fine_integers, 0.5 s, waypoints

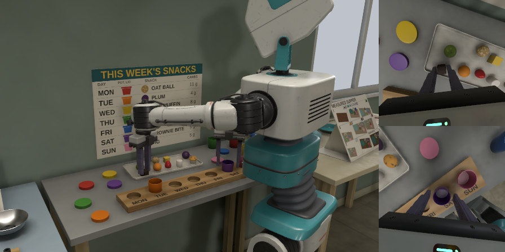R 322 -92 54, 0 0 -100, -87 -50 0, 72. L 570 168 30, 0 0 -100, 16 -99 0, 32. Base. Camera -425 1019 633, 63 -72 -30, -75 -66 2
32158,-9184,5387,27214,-15683,14,7237,56977,16753,2975,31310,2457,-50,3241,0,0,0

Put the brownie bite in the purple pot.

32144,-9182,6331,27233,-15681,21,7234,56806,16532,4398,31312,2455,-46,2256,3,-1,0
